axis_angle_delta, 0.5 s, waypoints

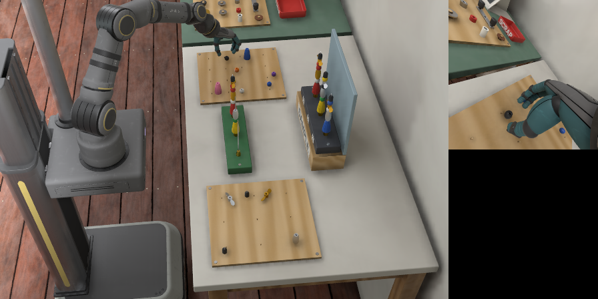R 461 384 40, 0 0 -100, 97 25 0, 36, tips 12 15 105, 20 64 105, 6 64 105. Base. Camera 360 -1191 1286, 3 67 -74, 100 -8 -3

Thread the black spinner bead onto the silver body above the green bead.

position: 0.1 0.3 -2.5; rotation: 0.06 0.66 -0.75 0.6; gripper: 1.7; thumb: 0.0 1.1 0.0; index: 0.0 -0.9 0.0; middle: 0.0 -1.0 0.0
base: 0.0 0.0 0.0
